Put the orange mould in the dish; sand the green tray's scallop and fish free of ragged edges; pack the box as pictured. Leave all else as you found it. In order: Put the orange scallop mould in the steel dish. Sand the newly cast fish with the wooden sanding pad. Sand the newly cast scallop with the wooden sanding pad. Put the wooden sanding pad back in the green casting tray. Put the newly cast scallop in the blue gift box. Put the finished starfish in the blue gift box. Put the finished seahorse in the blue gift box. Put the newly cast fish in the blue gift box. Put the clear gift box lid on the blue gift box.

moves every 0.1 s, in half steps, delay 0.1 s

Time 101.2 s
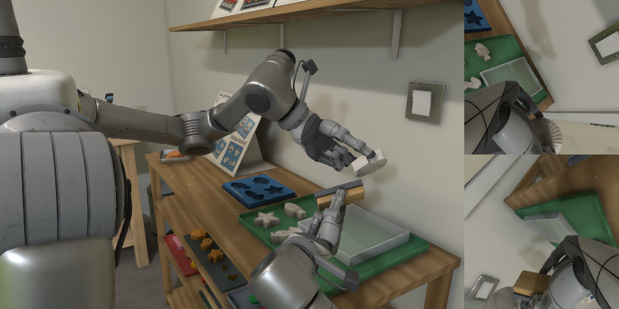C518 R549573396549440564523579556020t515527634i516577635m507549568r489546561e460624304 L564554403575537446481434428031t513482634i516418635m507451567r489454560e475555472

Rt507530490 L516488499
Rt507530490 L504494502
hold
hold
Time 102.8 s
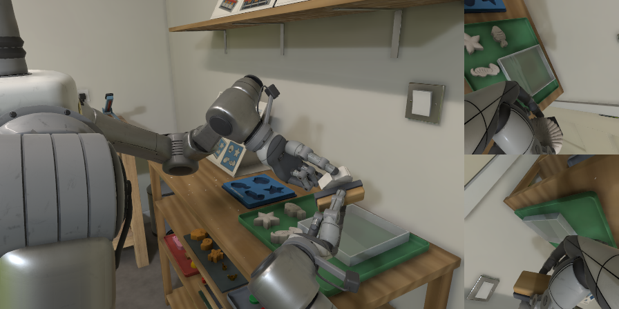C518 R549573396549440564523579556020t515527634i516577635m507549568r489546561e460625303 L546563402577523440476424440031t513482634i517418635m507451567r489454560e461573478

L561480496
L558482496
L510494499500500500500
L457508501500502500500
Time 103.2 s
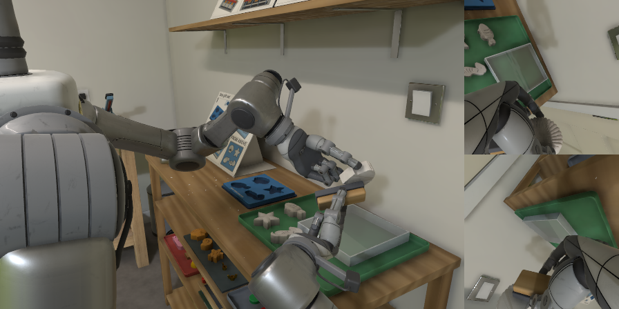C518 R549573396549441564523579556020t515527634i516577635m507549568r489546561e460625304 L556560402576524440477424440031t513482634i517418635m507451567r489454560e466569475

L429514502
L436514501500502500500e468528513
L485504498e493510498
L536490498
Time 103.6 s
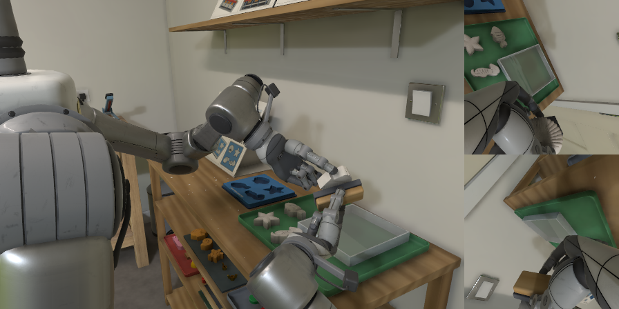C518 R549573396549440564523579556020t515527634i516577635m507549568r489546561e460624303 L546563402576524439476424440031t513482634i517418635m507451567r489454560e461572478

L561482496
L555482496
L507494499500500500500
L456508499
